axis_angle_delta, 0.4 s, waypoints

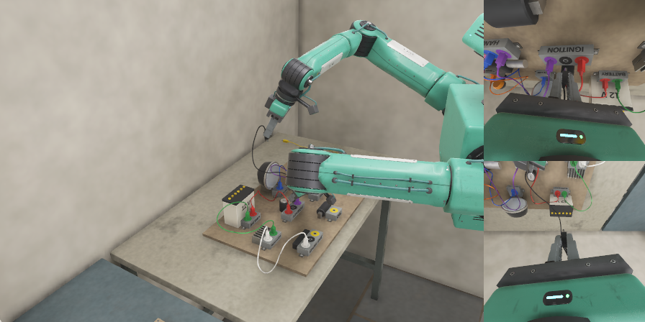R 652 -61 1223, 43 -2 -90, 4 100 0, 11. L 591 -154 933, 52 -35 -78, 56 83 0, 11. Base. Camera 344 1089 1740, 29 -84 -46, -95 -30 -6

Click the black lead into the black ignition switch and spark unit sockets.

right position: 0.0 0.0 0.0; gripper: 0.0
left position: 0.2 -0.4 -2.0; gripper: 0.0
base: 0.0 0.0 0.0
